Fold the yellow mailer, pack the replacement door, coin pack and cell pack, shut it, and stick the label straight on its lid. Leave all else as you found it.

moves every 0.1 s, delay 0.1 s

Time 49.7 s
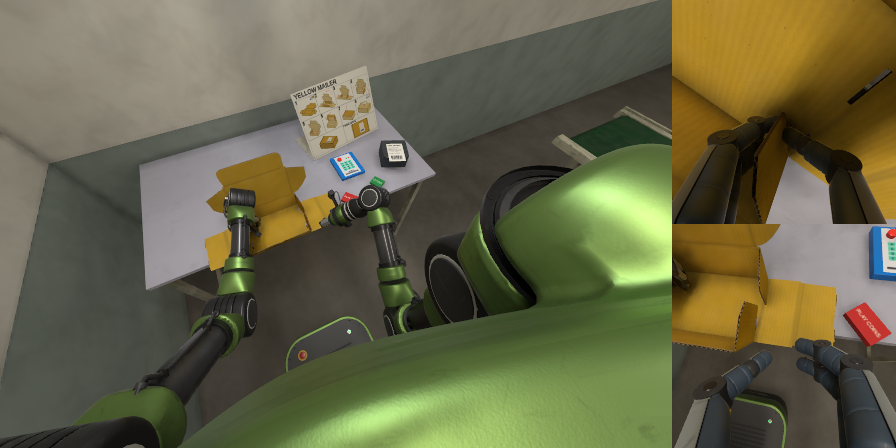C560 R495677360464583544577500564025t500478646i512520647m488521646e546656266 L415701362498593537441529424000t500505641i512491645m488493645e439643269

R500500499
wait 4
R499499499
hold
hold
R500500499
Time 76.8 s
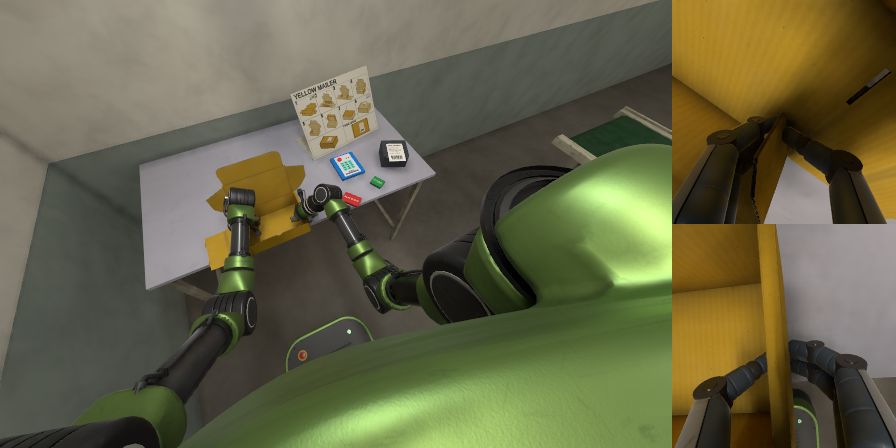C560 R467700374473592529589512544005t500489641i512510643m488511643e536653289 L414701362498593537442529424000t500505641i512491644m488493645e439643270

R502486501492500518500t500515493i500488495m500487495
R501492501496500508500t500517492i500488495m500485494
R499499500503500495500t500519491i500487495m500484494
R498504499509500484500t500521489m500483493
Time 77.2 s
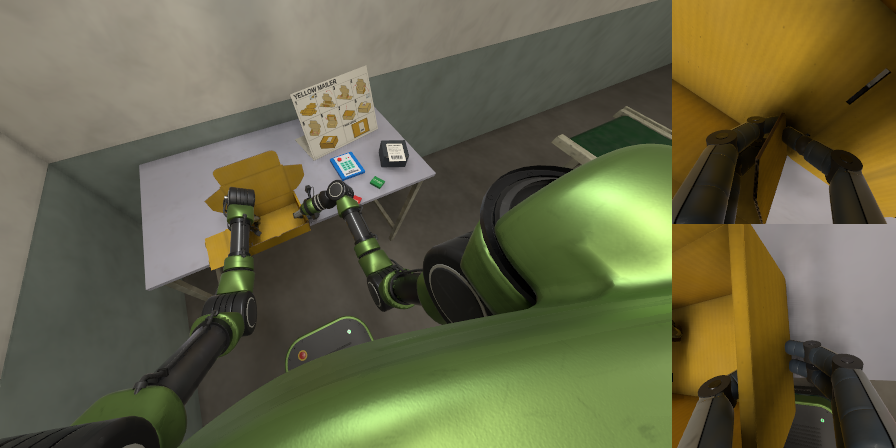C560 R467698374462590523586526543005t500488642i512509644m488511644e537653289 L414701362498593537442529424000t500505641i512491644m488493645e439643270

R497509498512500477500i500486494
R497513498513500474500t500522488i500484493m500481492
R497515499513500475500t500522488i500482492m500481491
R498516499511500477500
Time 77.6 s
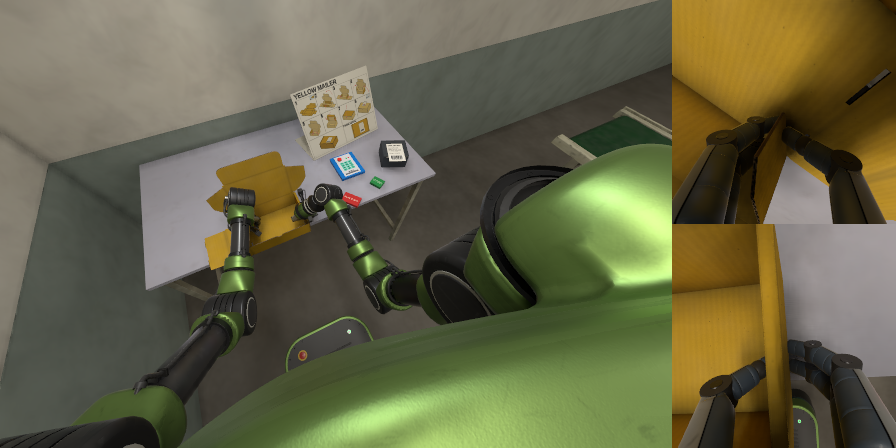C560 R467700374483592534589500545003t500490642i512510645m488510644e535653289 L414701363498593537442529424000t500505641i512491644m488492645e439643270

R499516499507500484500t500522488i500480490m500481490
hold
R501515500
hold
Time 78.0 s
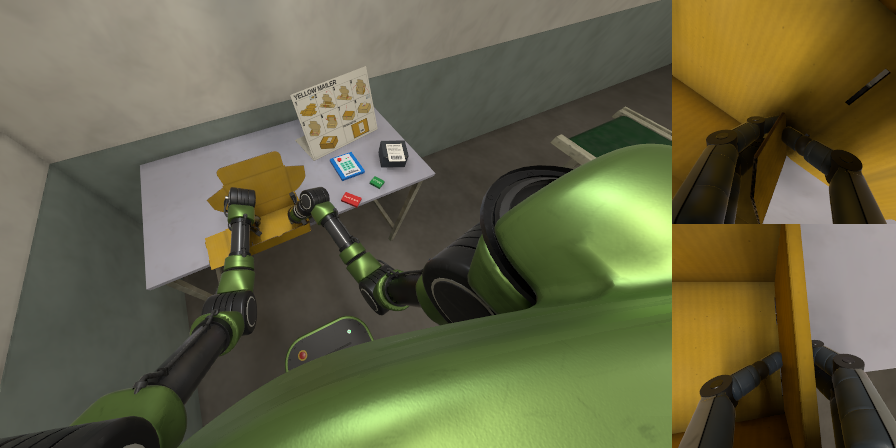C560 R466701375498590543588481544002t500492640i512512645m488511644e532653289 L414701363497593537442529424000t500505641i512491644m488492645e439643271

hold
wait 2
R502512500t500512495i500486495m500488496
R502510500t500502499i500497499m500498499
R502508500t500499500i500501500m500501500
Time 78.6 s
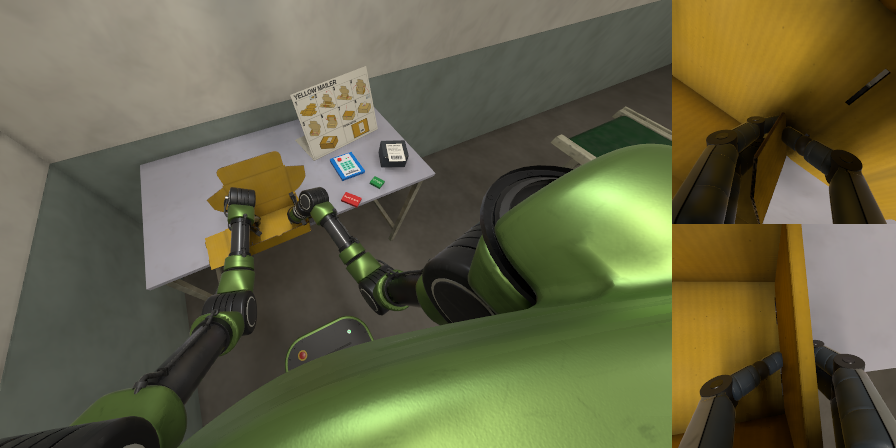C560 R466701375498590543588481543002t500492640i512513645m488511644e532653289 L414701363498593537442529424000t500505641i512491644m488492645e438643271

R502506500t500497500i500502500m500502500
R502501500t500497501i500503500m500503501
R502496500499500501500t500499501i500500499m500501501
R502480499495500509500t500493502i500505500m500507501
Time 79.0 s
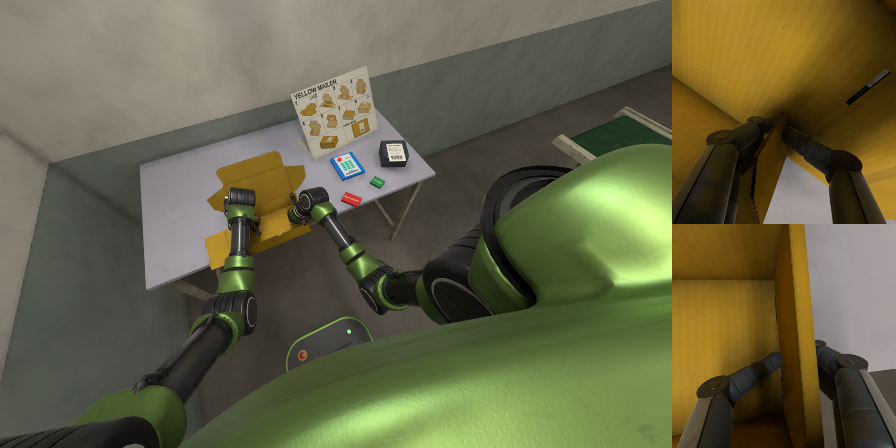C560 R467701375499591542588481544008t500489640i512515645m488513644e532653289 L414701363498593537442529424000t500505641i512491644m488492645e439643270

R502461498491501517500t500489504i500506501m500507501
R500444498492501516500t500486504i500507501m500507501
R493438498496500510500t500489503i500507501m500507501
R474452500502500502500t500494502m500506501
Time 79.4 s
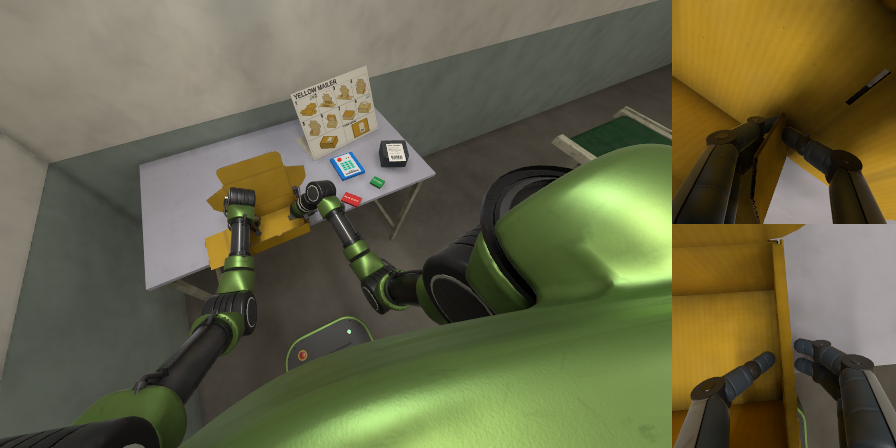C560 R467691374487592536590495544023t500480643i512520646m488519645e534653289 L414701362498593537442529424000t500505641i512491644m488492645e439643270

R457473500506500497500t500495501i500506501m500507501
R453503499506500496500
R461527498505500497500t500496500i500505500m500505500
R473546496t500496500i500504500m500504500
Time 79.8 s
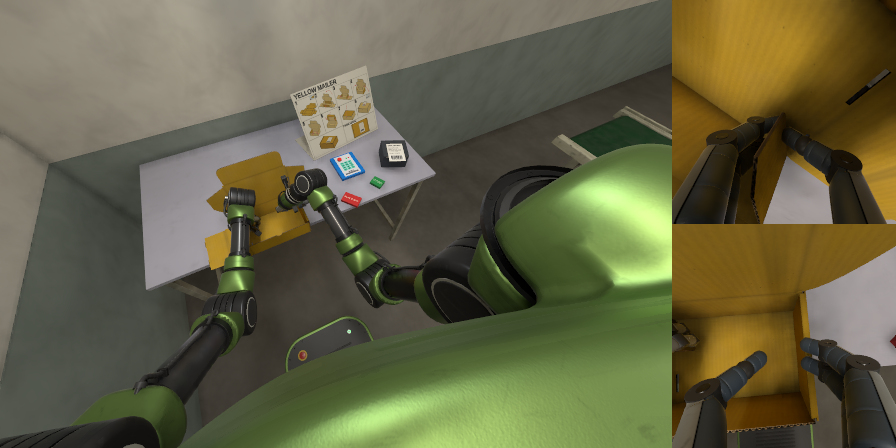C560 R455681374487591540590493544038t500472645i512527647m488527647e528651293 L414701363498593537442529424000t500505641i512491644m488492645e439643270

R483554495 Lt500481489i500520491m500519490
R490546495 L499508499t500483491i500518493m500517492
R494532497 Lt500486493i500516494m500514493
R497520498 L499507499t500491497i500512497m500511496
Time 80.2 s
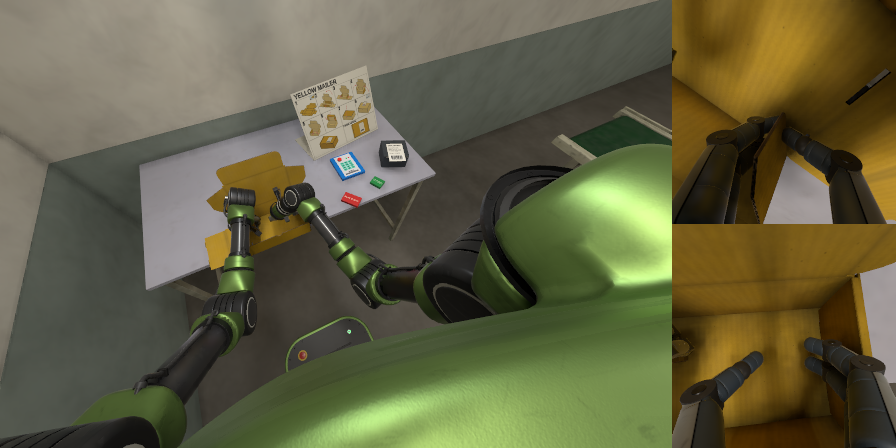C560 R449695373488590541590492544044t500468645i512530647m488530646e527651292 L414701362498593537442529424000t500505641i512491644m488492645e439643270

R498515499 L499506499t500494498i500508498m500507497
R498514499 L499505499t500498499i500503499m500503499
R498513499 L499501498501500501500t500500499i500500499m500501500
L498486495504500502500t500501500i500499500m500499500
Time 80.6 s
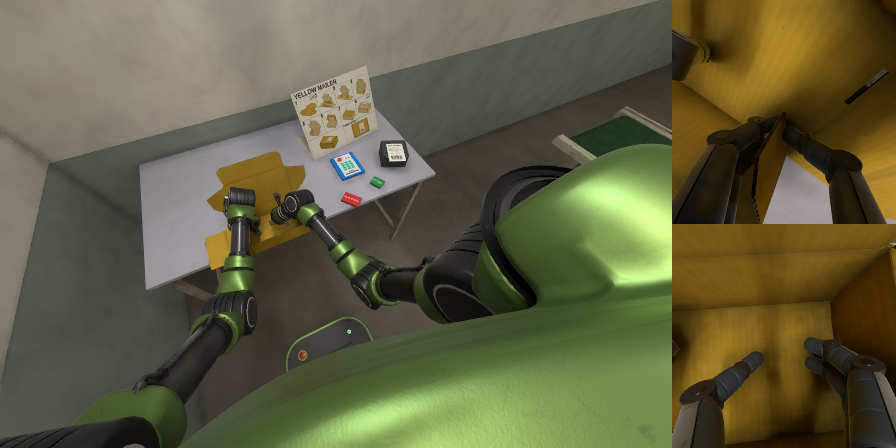C560 R448700372487590542590492544044t500470645i512530647m488531646e527651291 L414701362498593537442529424000t500506642i512490645m488491645e439643270

Rt500498501 L498468492509501504500t500500499m500501500
L497451490513500506500t500500499i500499500m500500499
Rt500496502m500497501 L496446489515497505500t500502500i500497500m500498499
L493453488516485498500t500511502i500492501m500490499
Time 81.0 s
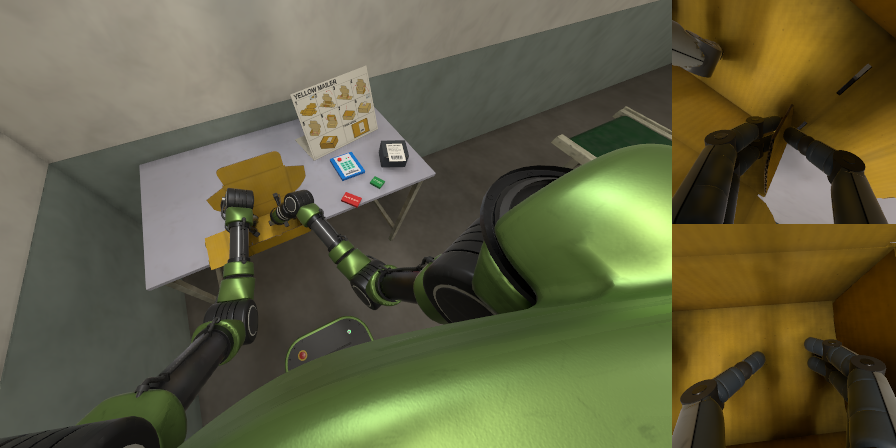C560 R448700372487590542590492544043t500471644i512530647m488533646e527651291 L414693361494590544441532426002t500508641i512490645m488489646e440646265

Rt500495503m500496502 L490465488517472489500t500511503i500494501
Rm500495502 L487479488518458480500t500514503i500491501m500489500
Rt500494502 L485488489519450473500t500508502m500494501
R501513500t500493502m500495501 L484494489519445469500t500507501i500492501m500494501
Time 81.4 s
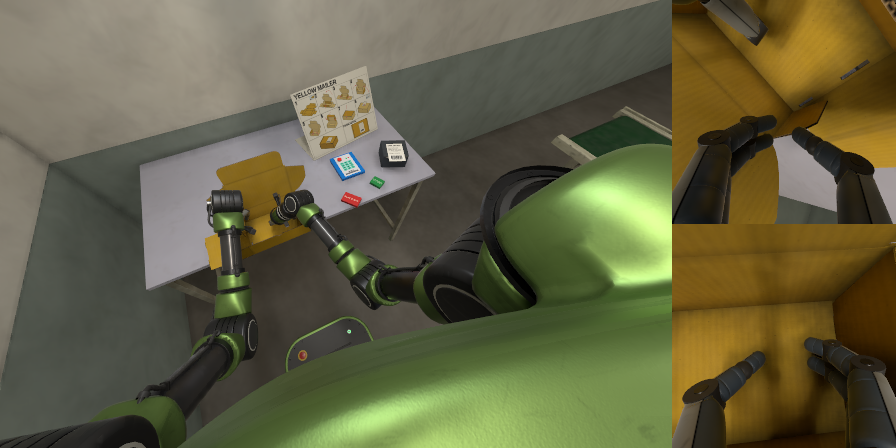C560 R448700373487590542590492544043t500471645i512530647m488533647e527651292 L411680357488581558463550422021t500519644i512483646m488480645e439649258

L483496490519444467500t500505501i500493501m500495501
Rt500493501m500495500 L483496490518443466500t500505501
Rt500492501 L483497490517443466500t500505500i500495500m500496500
Rm500494500 L481498491513443464500m500497500
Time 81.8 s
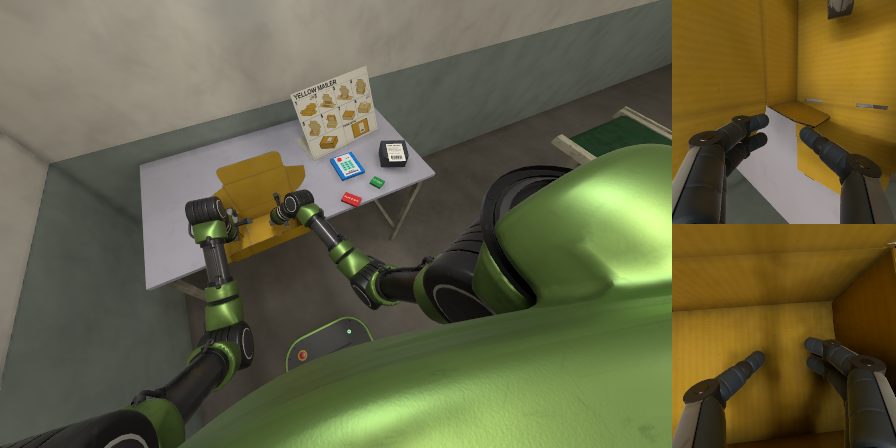C560 R448700373487590542590492544043t500471646i512530647m488532647e527651292 L406678354476573564531568433035t500527645i512475647m488474646e437651252

Rt500492502 L479500492510444461500t500503500i500496500m500496500
Rt500491502 L476500494508445459500t500503500i500497500
L475502494507446458500t500504500i500496500m500496500
L475504494507446458500
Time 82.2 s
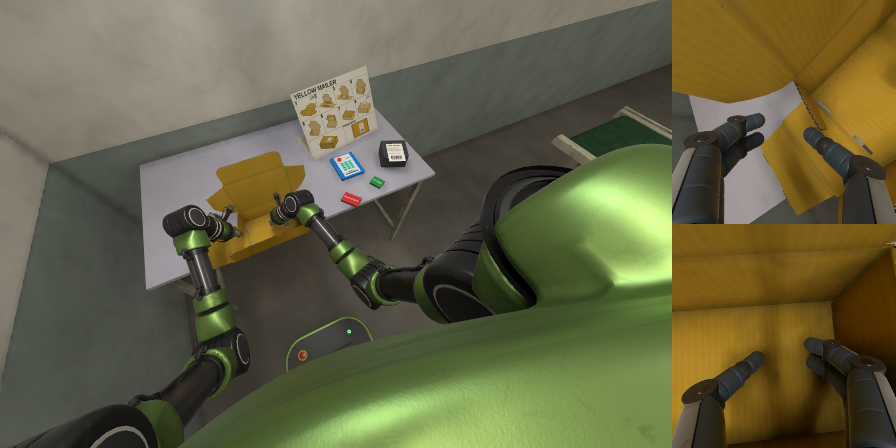C560 R448700373487590542590492544043t500470645i512530647m488531647e527651292 L398677351469578555589544487044t500531645i512470646m488470646e433652248

Rm500494501 L476511496507449459500
Rt500490502 L482530501505462469500
L491547506503477481500
Rm500494500 L510544506
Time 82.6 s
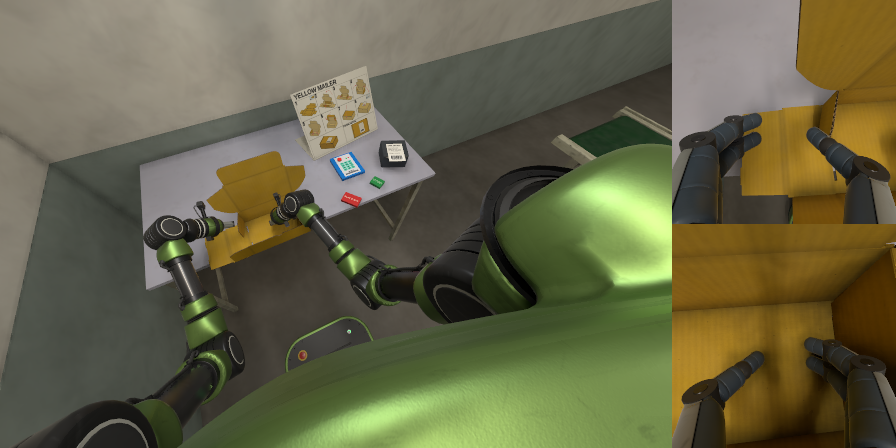C560 R448700373487590542590492544044t500470645i512530647m488531647e527651292 L391682350477586546592504538049t500534645i512468646m488468646e432652246

Rt500490502 L527528504501496498500
L539512505502499500500
Rt500489502 L543504509503500501500
Rt500489501m500494500 L540502518505500502500
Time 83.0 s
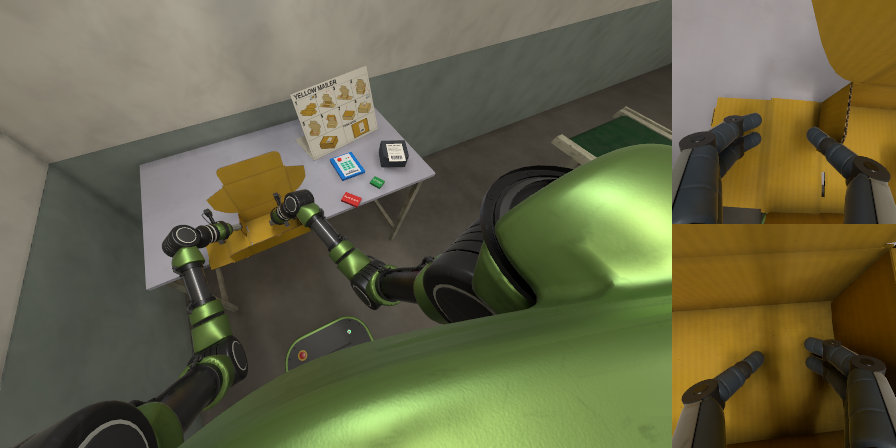C560 R448700373487590542590492544044t500470645i512530647m488531647e527651292 L398691351478586545590500544049t500534645i512468646m488468646e435653243

L535501527507500503500
Rt500489501m500494500 L527501535508500504500
Rm500494500 L518501538509500505500
Rt500489502 L510501530
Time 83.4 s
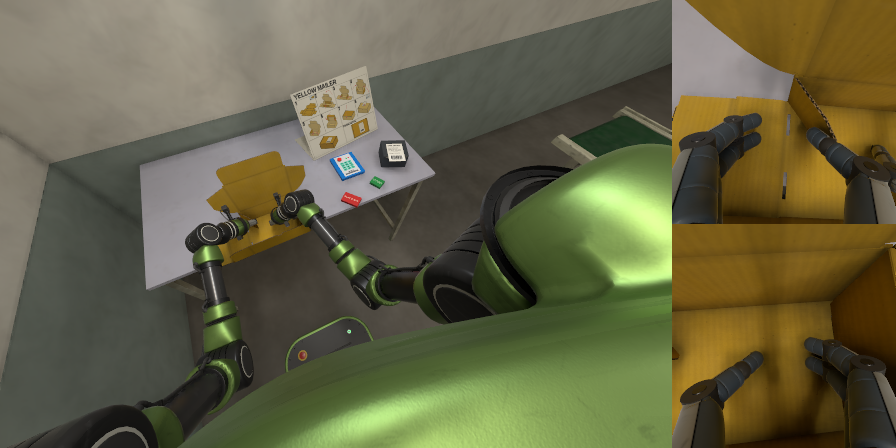C560 R448700373487590542590492544044t500469645i512530647m488530647e527651292 L410691360475582552590500544049t500533645i512468646m488468646e438653244

L504497516t500501501
L495480500
Rt500489502 L489463486
L485457470500500499500t500501500
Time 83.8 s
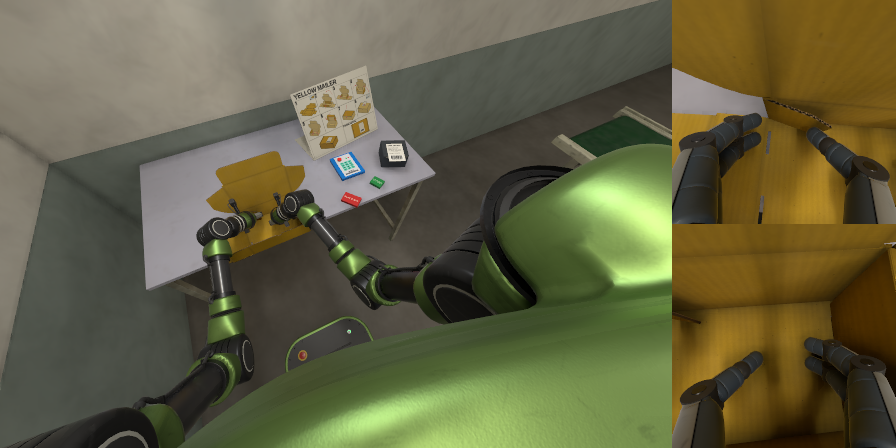C560 R448700373487590542590492544044t500468645i512530647m488530646e527651292 L411688365473579555590500544049t500534646i512468646m488468646e438653245

Rm500495500 L486462456498500498500
L489476444496500498500
L492488437494500497500t500499499
Rm500496500 L493497432493500497500
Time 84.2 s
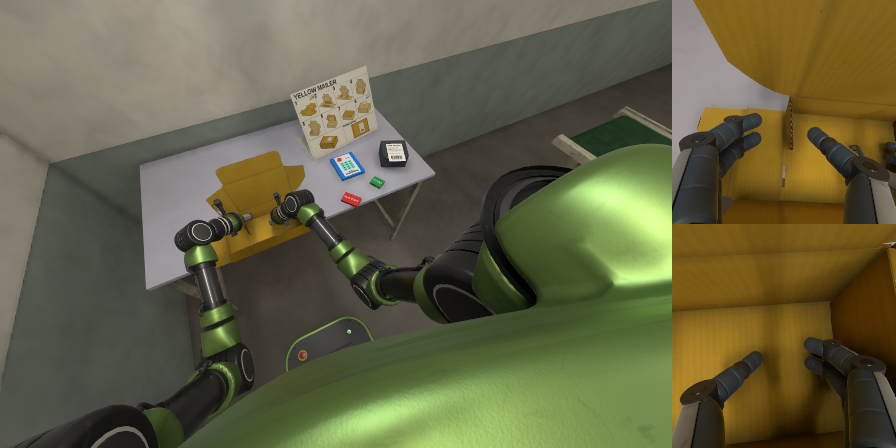C560 R448700373487590542590493544044t500468645i512530647m488530646e527651292 L407677351474580554590499544050t500535646i512468646m488468646e440655236

L494500430492500497500t500499500
L495501430492500497500
L495504432492500497500
L495516442493500497500
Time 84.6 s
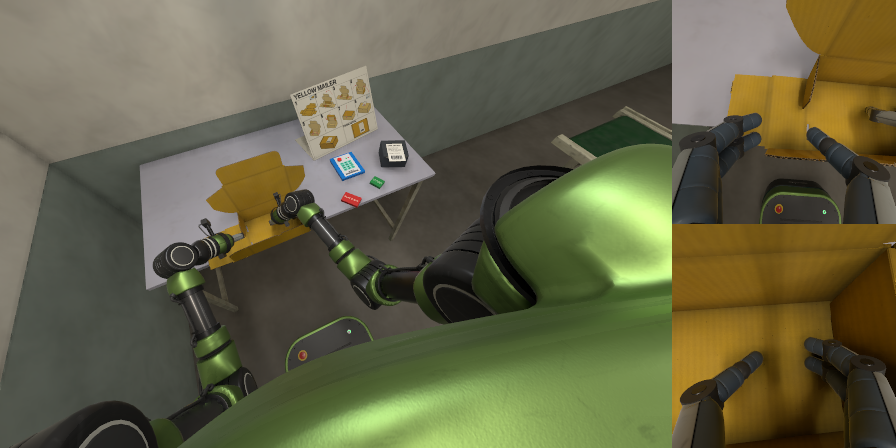C560 R448700373487590542590493544044t500468645i512530647m488530646e527651292 L406676331477584549590500544049t500534645i512468646m488468646e444656226

Rm500497500 L495529456495500497500
L495540477496500498500
L494543496
Rm500497501 L489533516500500501500
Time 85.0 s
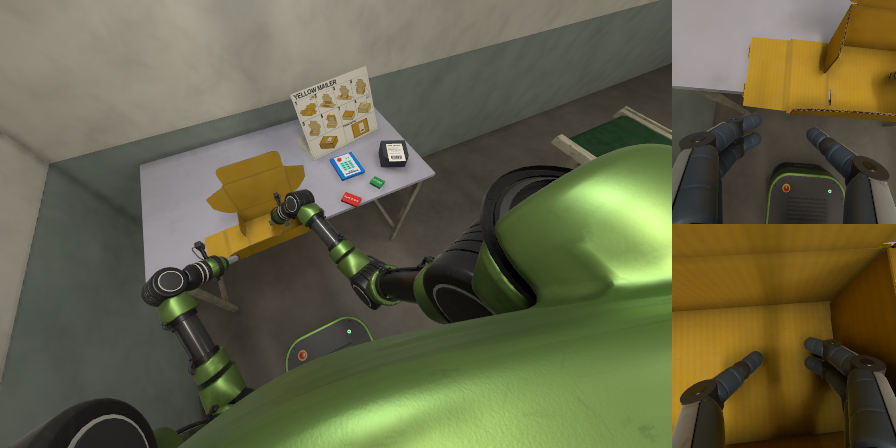C560 R448700373487590542590493544044t500468645i512530647m488530646e527651292 L405683316480588544590499543049t500534646i512468646m488468646e450656217

L485520531502500501500
L484508541
L489503546
Rm500498501 L498500548498500499500
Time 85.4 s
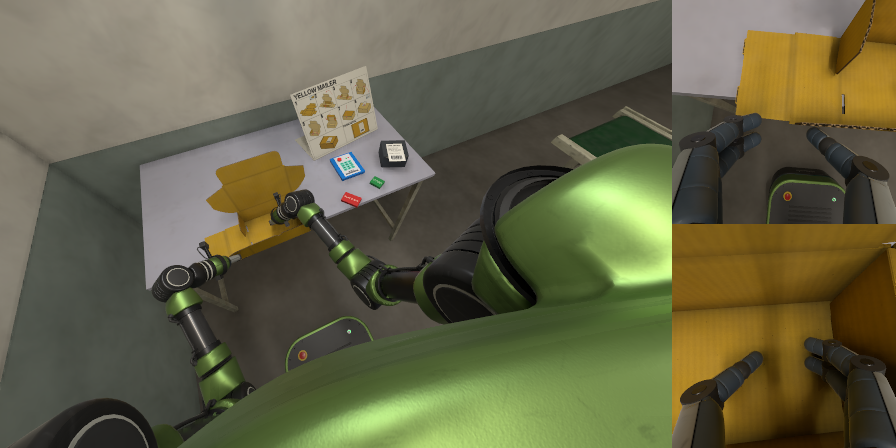C560 R448700373487590542590493544044t500468645i512530647m488530647e527651292 L400691324479587544590499543049t500533646i512468646m488468646e445656225

L508500547496500498500
L520499543493500497500t500501500
L530499537491500496500
L538499527488500494500
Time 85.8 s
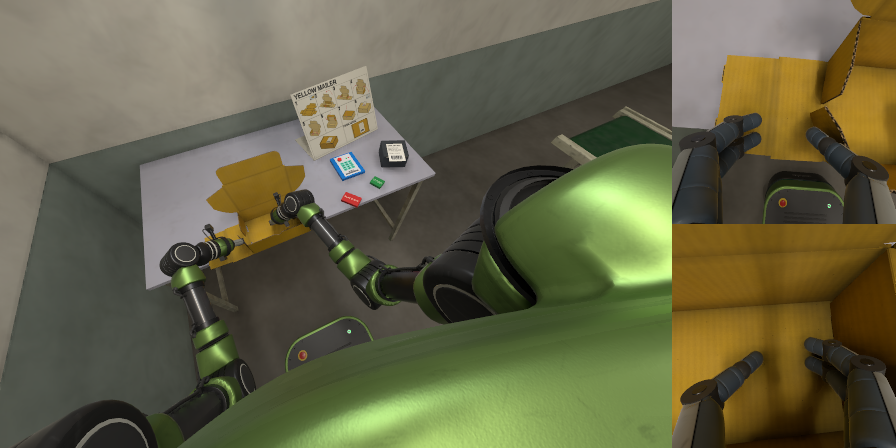C560 R448700373487590542590492544044t500469645i512530647m488530647e527651292 L402691337481589541590500543048t500533646i512468646m488468646e440655233

L543500518486500493500
L545500505484500492500t500502500
Rm500498500 L543500495484500492500
L531499493488500495500
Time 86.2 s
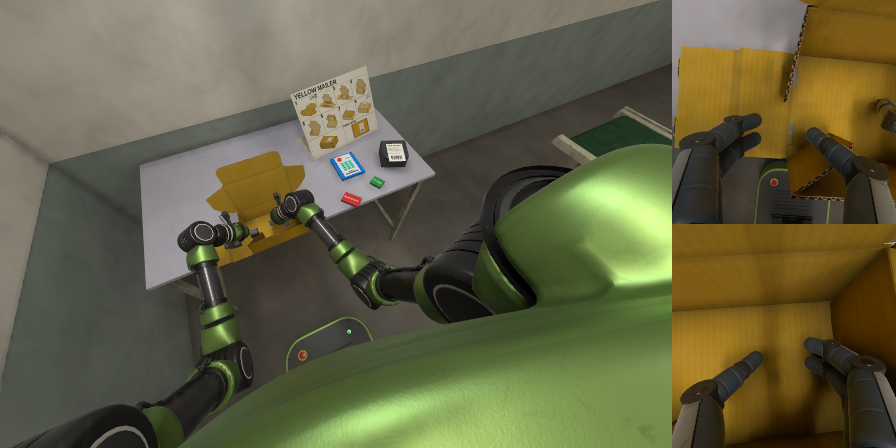C560 R448700373487590542590492544044t500468645i512530647m488530647e527651292 L417691344488596526590500543049t500534646i512468646m488468646e438653243

Rm500499500 L517500495493500497500
L506500498
Rm500499501
hold
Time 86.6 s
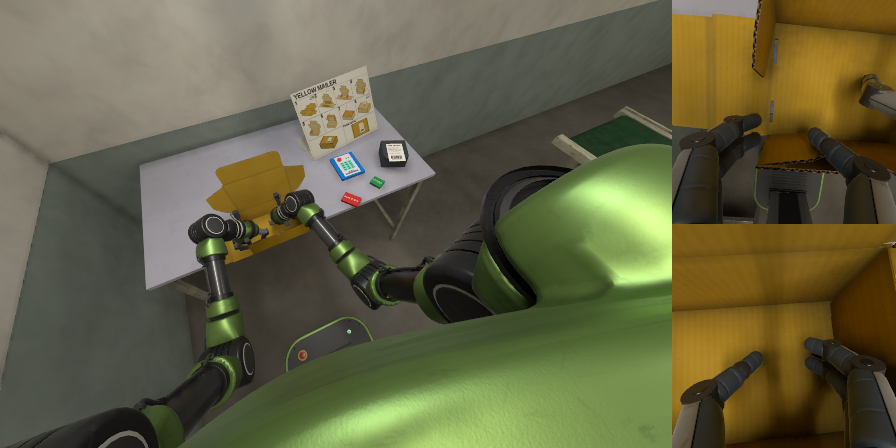C560 R448700373487590542590493544044t500469645i512530647m488530646e527651292 L423691342491598518590500544050t500534646i512468646m488468646e438653244

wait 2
L499499500t500497500i500502500m500502500
L498492498502500501500t500495499i500503500m500503500
L497483496504500502500t500489498i500508499m500508499
L497475493505500502500t500480494i500516496m500515496
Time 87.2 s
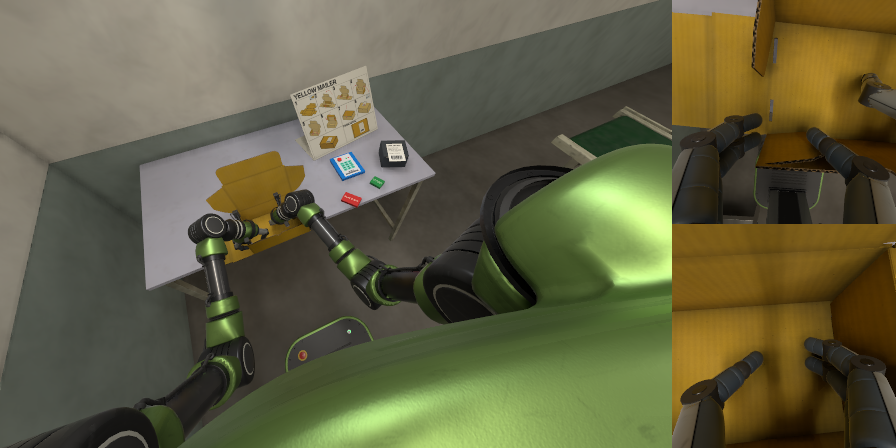C560 R448700373487590542590493544044t500469645i512530647m488530646e527651292 L423690342492598518590500544047t500533645i512469646m488469646e439653244

L496472492505500502500t500478493i500518495m500518495
Rm500500501 L494473490506501503500t500481493i500517495m500517495
L490476486508503503500t500491498i500509498m500510498
L479484474512508504500t500513507i500491505m500492505
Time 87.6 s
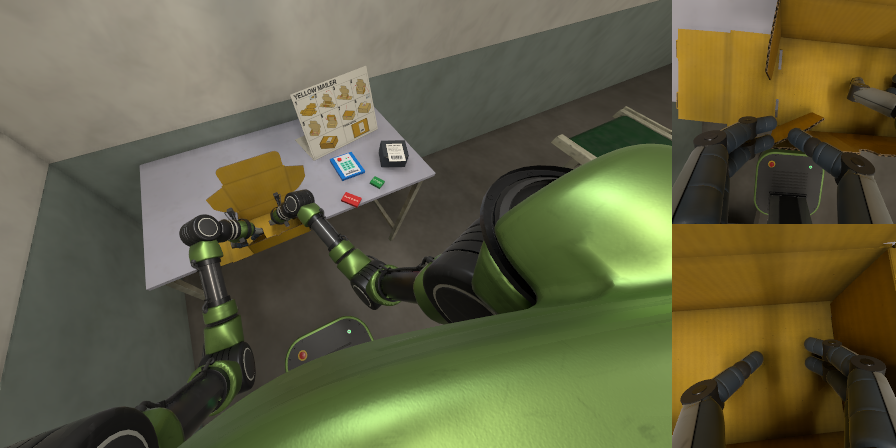C560 R448700373487590542590493544044t500469645i512530647m488530646e527651292 L422682339489597524590500543008t500510639i512486642m488485642e439654241

L467492462517514505500t500514507i500490505m500490505
L457500450521519507500t500512506i500492504m500492504
L454504447523521507500
Rt500488502 L466504460517516506500
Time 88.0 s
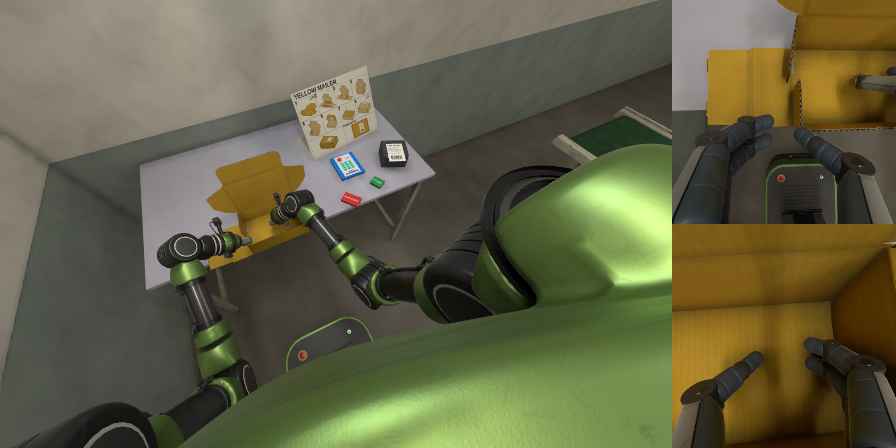C560 R448700373487590542590493544044t500469645i512530647m488530646e527651292 L411678327488589544596498528024t500521645i512480646m488480646e444656226

L481502478
Rm500500502 L493501493503504502500
hold
hold
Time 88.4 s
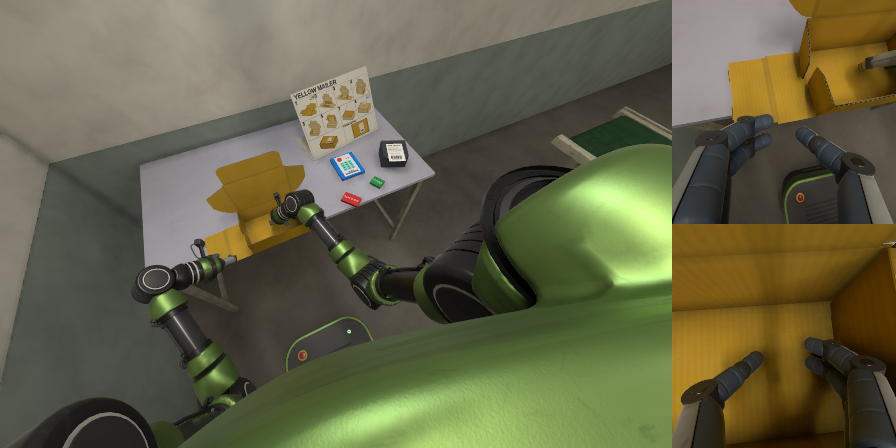C560 R448700373487590542590493544044t500468646i512530647m488530647e527651292 L405678319491582556599500517025t500522646i512480646m488480647e446656222

hold
Rm500501501 L499487518
L499473536
L500461551
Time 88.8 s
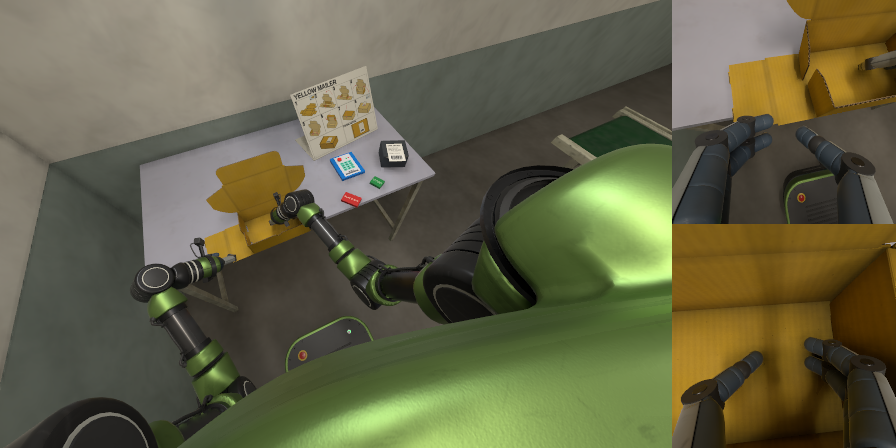C560 R448700373487590542590492544044t500468646i512530647m488530647e527651292 L405675324490583556599500517025t500522646i512480646m488480647e443656226

Rm500501501 L502460557501500500500t500501500i500499500m500499500
L509468560505501500500
Rm500502501 L516478562509503501500i500498500m500498500
L523487564512504501500t500501500
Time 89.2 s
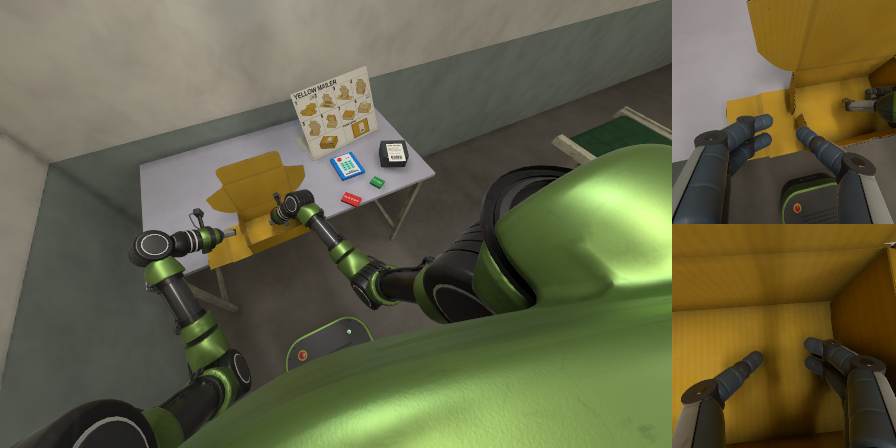C560 R448700373487590542590493544044t500469646i512530647m488530647e527651292 L406665339490581557599500517026t500522646i512479647m488479647e437655237

L526492564514504502500t500502500i500498500m500498500
L526495565515504502500
L522497566515504502500
Rt500488501 L508500566515503501500
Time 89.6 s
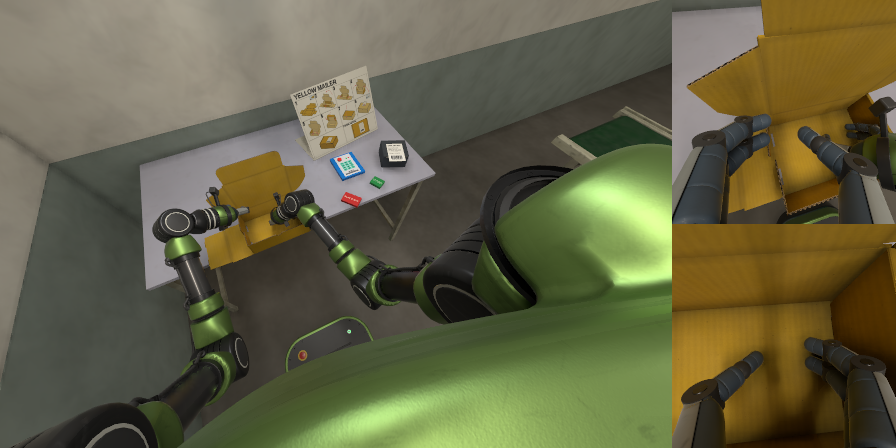C560 R448700373487590542590493544044t500469646i512530647m488530647e527651292 L415661363492571570599500512030t500524646i512477647m488477647e434652248

L494503562514502501500
Rm500502501 L488503545
L490503521t500499500m500501500
L491502485497498500500
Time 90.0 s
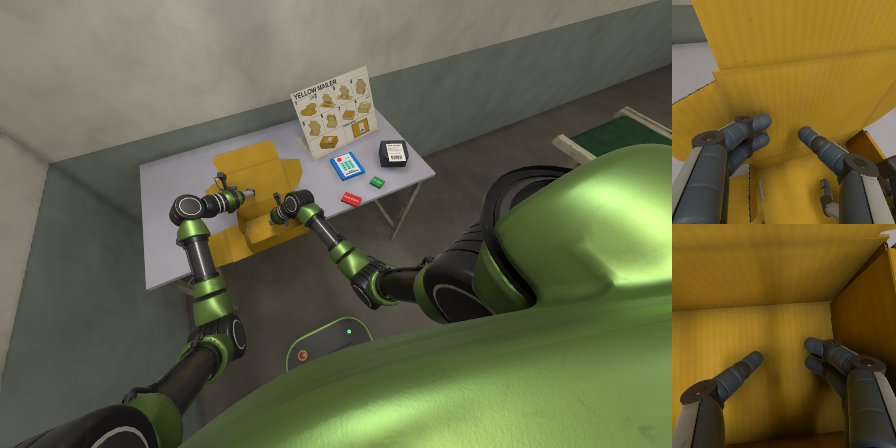C560 R448700373487590542590493544044t500468645i512530647m488530646e527651292 L413662379493562578600500510029t500524646i512479646m488477647e432648257

L488502455491497499500i500499501
L485502434486496498500t500499500i500499501m500501500
Rm500503501 L483503424484496498500i500498501
L483504421483496498500t500495498i500502499m500503499
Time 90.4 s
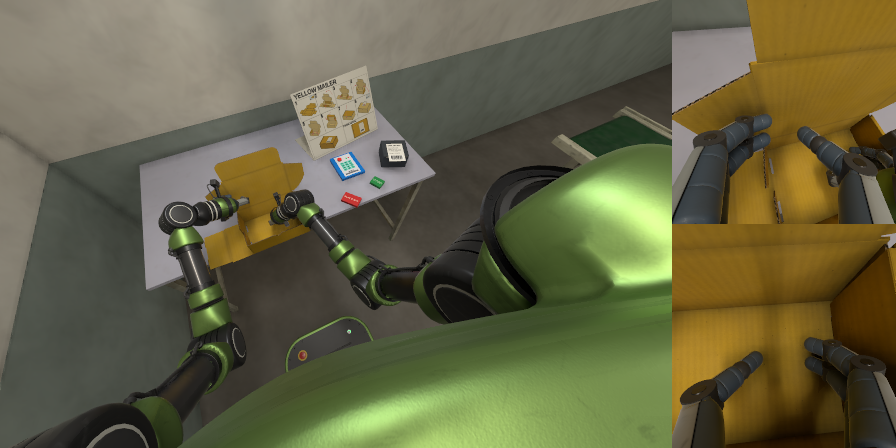C560 R448700373487590542590493543045t500468645i512530647m488530646e527651292 L409662362491571570599499513028t500523646i512478647m488478647e433652248

L484507421483497498500t500492498i500505499m500505499
L487516423486497498500t500498500i500501500m500501500
L490527426489498498500t500497500i500503500m500502500
Rt500488502 L493540431t500504501i500499501m500499501
